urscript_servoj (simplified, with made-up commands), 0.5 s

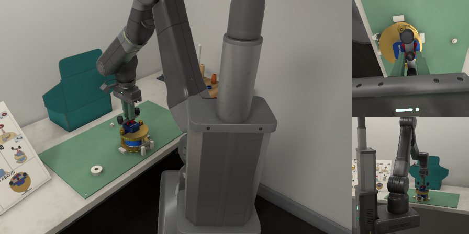R joints -48 31 100 0 49 90, 389 265 128, 0 0 -100, 67 74 0, 21. Torso joints 419. Base. Camera -548 95 703, 85 -1 -53, 0 -100 2
servoj([-0.8334, 0.5420, 1.7516, -0.0031, 0.8467, 1.5749])
rq_move(206)
set_torso([0.419])
set_base([0.000, 0.000, 0.0000])

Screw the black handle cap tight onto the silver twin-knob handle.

servoj([-0.8339, 0.5428, 1.7506, -0.0023, 0.8457, 0.4488])
set_base([0.000, 0.000, 0.0001])
